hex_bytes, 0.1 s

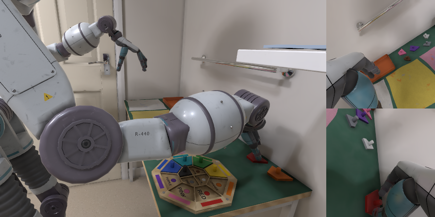R 359 357 598, 43 90 -9, 28 -4 96, 17, tips 21 32 153, 23 85 155, 9 54 93. L -172 113 1042, 0 100 0, -96 0 -29, 119, tips 21 14 152, 30 -130 154, 6 -130 154. Base. Camera 1128, 1 31 95, 100 -3 0

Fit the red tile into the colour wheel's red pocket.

800800800800800800E187FE8218008007D8800800800800800800800800800800000800800800800800800800800800800800800
